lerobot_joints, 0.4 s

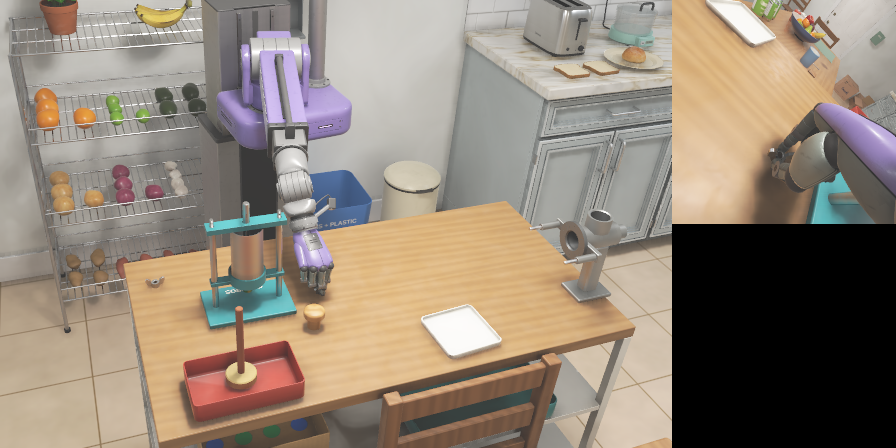R joints 18 78 40 15 -44 -25, 646 -140 16, 0 -1 -100, 100 0 0, 0, tips 15 38 121, 15 64 123, 6 35 83, -8 30 75, -17 31 67. Torso joints 701. Base. Camera 1796 -728 1039, -73 40 -55, 45 89 5
{"j1.pos": 17.7, "j2.pos": 78.4, "j3.pos": 39.6, "j4.pos": 15.0, "j5.pos": -43.8, "j6.pos": -25.4, "grip.pos": 0, "thumb_x.pos": 15.3, "thumb_y.pos": 37.7, "thumb_z.pos": 121.2, "index_x.pos": 15.4, "index_y.pos": 64.4, "index_z.pos": 122.5, "middle_x.pos": 6.3, "middle_y.pos": 34.6, "middle_z.pos": 83.4, "ring_x.pos": -8.4, "ring_y.pos": 30.5, "ring_z.pos": 75.2, "little_x.pos": -17.3, "little_y.pos": 31.2, "little_z.pos": 66.6, "t1.pos": 701.1, "forward.pos": 0.0, "left.pos": 0.0, "turn_left.pos": 0.0}

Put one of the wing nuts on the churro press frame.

{"j1.pos": 17.7, "j2.pos": 81.3, "j3.pos": 35.4, "j4.pos": 14.2, "j5.pos": -46.6, "j6.pos": -24.3, "grip.pos": 0, "thumb_x.pos": 16.3, "thumb_y.pos": 46.3, "thumb_z.pos": 118.5, "index_x.pos": 17.4, "index_y.pos": 55.2, "index_z.pos": 120.5, "middle_x.pos": 6.3, "middle_y.pos": 32.6, "middle_z.pos": 77.1, "ring_x.pos": -8.3, "ring_y.pos": 28.9, "ring_z.pos": 69.2, "little_x.pos": -15.6, "little_y.pos": 30.2, "little_z.pos": 60.1, "t1.pos": 701.1, "forward.pos": 0.0, "left.pos": 0.0, "turn_left.pos": 0.0}
